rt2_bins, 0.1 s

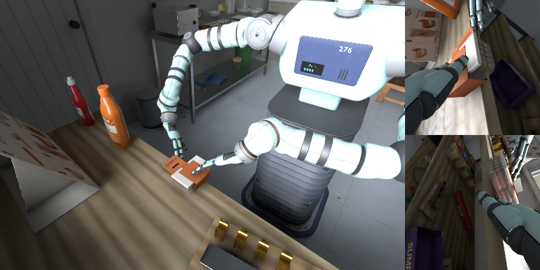R 469 -381 690, 38 -1 -93, 45 88 17, 24, tips 47 87 62, 22 120 81, 4 129 86. L 514 -117 753, 22 9 -97, -38 93 -1, 25, tips 47 -87 62, 22 -120 81, 4 -129 86. Camera 870 90 1258, -61 -48 -63, -61 79 -2

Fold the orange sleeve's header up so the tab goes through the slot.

0 130 129 135 128 128 128 178 128 128 128 128 128 128 128 128 128 128 128 128 128 128 128 179 128 128 128 128 128 128 128 128 128
